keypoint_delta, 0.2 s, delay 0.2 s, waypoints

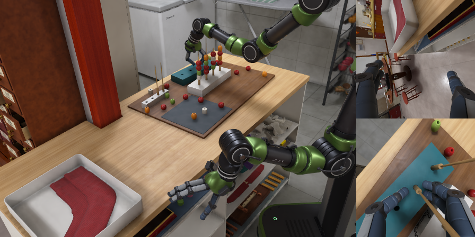R 63 782 1722, 19 95 24, 98 -21 3, 28, tips 0 -23 145, 12 22 146, -12 22 146. L -13 758 659, -78 60 -20, 58 80 15, 126, tips 0 75 145, 12 -74 147, -12 -74 147. Base. Camera 861, -3 56 83, 100 6 0

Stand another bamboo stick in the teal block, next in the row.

R501490467495500500504498500t500500500i500500500m500500501 L499501499500499501500499500 B500500500
